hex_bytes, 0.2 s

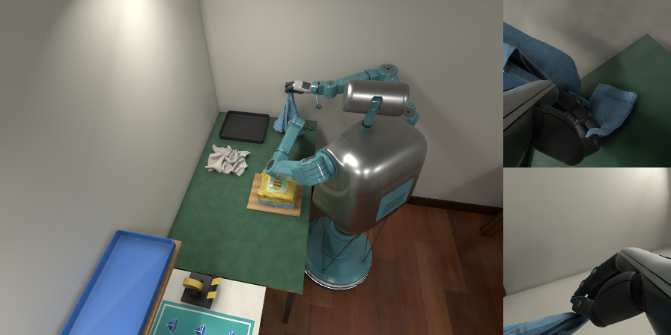R 150 903 1229, -53 60 60, -79 -60 -10, 0, tips 18 43 123, 23 56 126, 5 53 124. L 184 1178 1173, -1 100 5, 11 5 -99, 5, tips 16 -41 121, 21 -58 123, 4 -63 124. Base. Camera 1195, -4 78 62, 100 5 0

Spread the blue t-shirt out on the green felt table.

800800800800800800FFF8008008008008008008008008008007FB80D800800800E2D7EE8628228017CB81E8007F4816800800800
